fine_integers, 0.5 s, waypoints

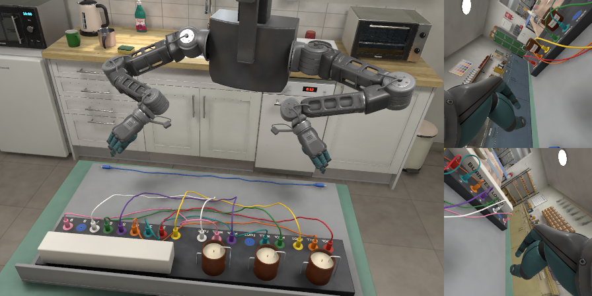R 527 -343 145, 15 -48 -86, 95 -16 25, 10, tips 15 29 125, 15 64 125, 6 44 75, -10 40 66. L 379 344 139, -7 49 -87, -85 -48 -20, 10, tips 15 -29 125, 15 -64 125, 6 -44 75, -10 -40 66. Base. Camera 1387 269 899, -78 -21 -59, -28 96 3
52749,-34290,14512,20675,16381,-2592,956,1485,2944,12450,1538,6448,12533,594,4352,7462,-997,3983,6572,37939,34397,13937,-23671,12998,4247,1036,1482,-2893,12460,1524,-6446,12526,624,-4413,7477,-987,-4032,6588,0,0,0

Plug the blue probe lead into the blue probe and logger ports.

48303,-41888,5304,14961,17520,-7348,974,1492,2933,12451,1511,6496,12551,582,4325,7494,-997,3981,6554,32746,34802,5544,-18554,14767,9218,1043,1499,-2856,12463,1500,-6489,12481,619,-4403,7468,-994,-4048,6515,-10,-1,1
